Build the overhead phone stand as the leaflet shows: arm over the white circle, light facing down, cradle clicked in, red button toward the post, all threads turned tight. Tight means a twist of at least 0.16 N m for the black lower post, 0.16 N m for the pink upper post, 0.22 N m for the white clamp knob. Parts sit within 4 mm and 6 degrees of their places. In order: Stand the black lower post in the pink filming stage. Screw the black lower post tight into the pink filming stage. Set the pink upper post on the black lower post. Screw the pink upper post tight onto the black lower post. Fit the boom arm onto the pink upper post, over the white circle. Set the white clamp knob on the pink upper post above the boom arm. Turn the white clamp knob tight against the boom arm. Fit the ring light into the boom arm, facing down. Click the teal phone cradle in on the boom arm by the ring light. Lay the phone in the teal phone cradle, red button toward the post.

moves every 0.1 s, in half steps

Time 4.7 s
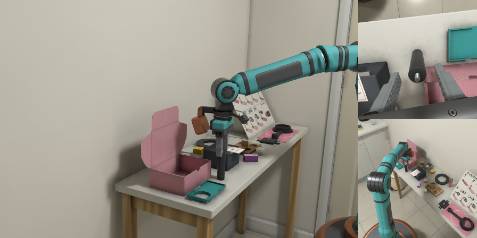C514 R541617585500600500459500409054

R502538499
hold
R504510498500500500466
hold
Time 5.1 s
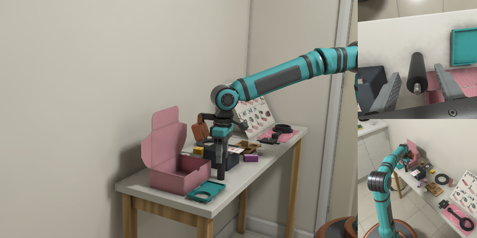C514 R541622585500600500459500409054

R502498499
hold
R503494501501500502490
R503484501501500502490
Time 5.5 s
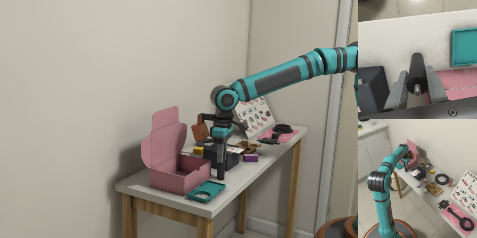C514 R541622585500600500459500409027

R503470501501498502490
R503444503500486500500
R509422509500470500500
R521398528500446500500
